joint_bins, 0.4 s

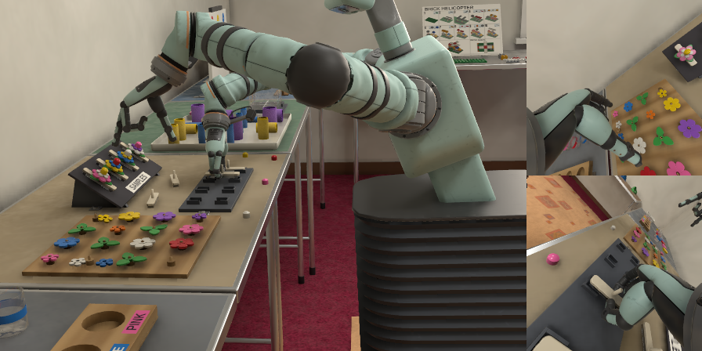R joints 100 51 -73 100 117 -63 -4, 535 -8 17, -1 -4 -100, 4 100 -4, 4, tips 15 27 90, 16 49 91, 6 38 53. L joints 113 95 -72 110 107 -96 91, 590 342 192, 0 0 -100, -95 -31 0, 61, tips 13 11 103, 13 -89 104, 5 -36 63. Torso joints 82. Base. Camera 206 1478 453, 15 -95 -28, -99 -14 -4

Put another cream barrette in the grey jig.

133 123 121 124 126 120 136 0 128 128 128 128 128 128 128 128 128 128 128 128 128 128 128 128 192 128 128 128 128 128 128 128 128 128 128 128 128 128
